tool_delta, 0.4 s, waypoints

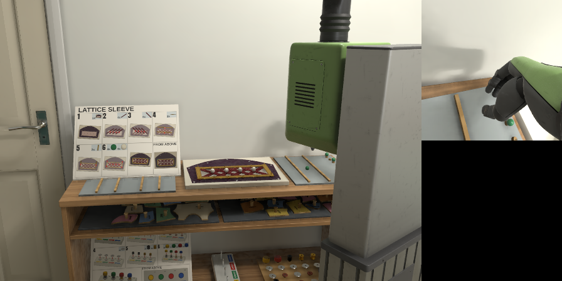R 463 480 1600, 4 100 0, 64 -2 77, 24, tips 15 27 124, 24 66 126, 7 66 125, -10 41 66. Base. Camera 548, 0 27 96, 100 0 0

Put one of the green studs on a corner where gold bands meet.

R462551501498502520500t500501500i500500500m500500500r500500500 B500500500
